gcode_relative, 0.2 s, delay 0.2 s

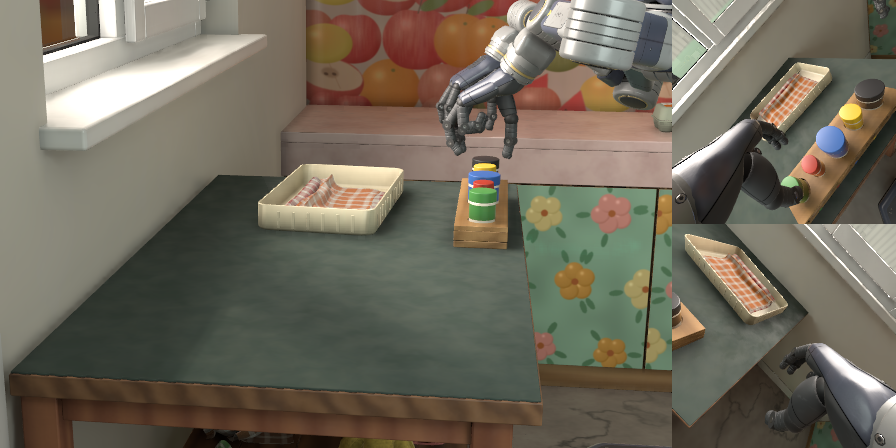R 390 -310 887, 0 1 -100, 97 24 0, 64, tips 15 7 124, 24 86 125, 6 86 125, -10 40 66, -21 39 59. L 362 121 924, 0 0 -100, -94 34 0, 64, tips 15 -8 124, 24 -87 125, 7 -87 125, -10 -40 66, -22 -39 60. Base. Camera 368 1914 1278, 12 -96 -26, -99 -13 0

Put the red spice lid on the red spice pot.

T1 G91 G1 X0.0 Y0.0 Z0.0 A0.0 B0.0 C0.0 S64.4
T2 G91 G1 X3.0 Y23.2 Z5.8 A0.0 B0.0 C0.0 S69.5
